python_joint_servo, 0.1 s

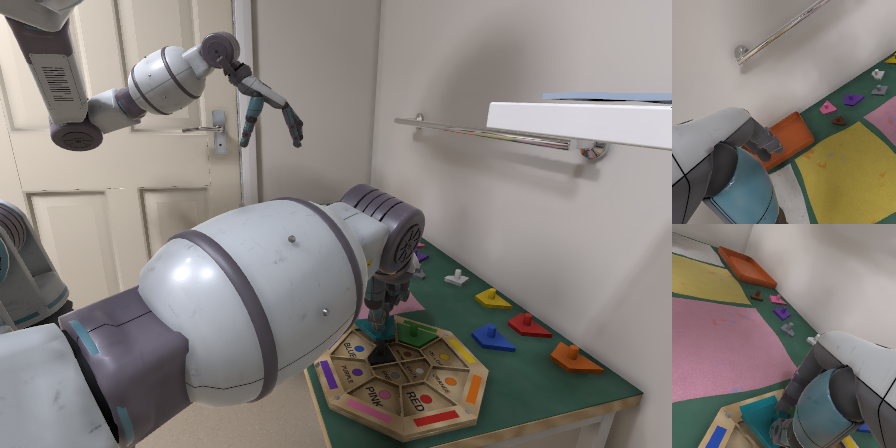R joints 15 35 -26 109 48 -54 -12, 544 -131 788, 2 15 -99, 74 66 12, 0, tips 21 42 153, 24 70 155, 8 55 79. L joints -10 45 23 137 44 -83 19, 435 415 1015, 0 0 -100, -100 0 0, 119, tips 21 14 152, 30 -130 154, 6 -130 154. Torso joints 558. Base. Camera 301 -633 1128, 28 91 -31, 96 -29 3
right.servo_j([0.259, 0.618, -0.462, 1.902, 0.834, -0.934, -0.203])
right.gripper.move(0.000)
right.move_thumb(0.021, 0.042, 0.153)
right.move_index(0.024, 0.070, 0.155)
right.move_middle(0.008, 0.055, 0.079)
left.servo_j([-0.166, 0.779, 0.401, 2.398, 0.763, -1.452, 0.337])
left.gripper.move(0.119)
left.move_thumb(0.021, 0.014, 0.152)
left.move_index(0.030, -0.130, 0.154)
left.move_middle(0.006, -0.130, 0.154)
torso.move(0.558)
base.move(0.000, 0.000, 0.000)

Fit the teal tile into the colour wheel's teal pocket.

right.servo_j([0.259, 0.618, -0.466, 1.895, 0.834, -0.930, -0.209])
right.move_thumb(0.022, 0.054, 0.149)
right.move_index(0.026, 0.058, 0.151)
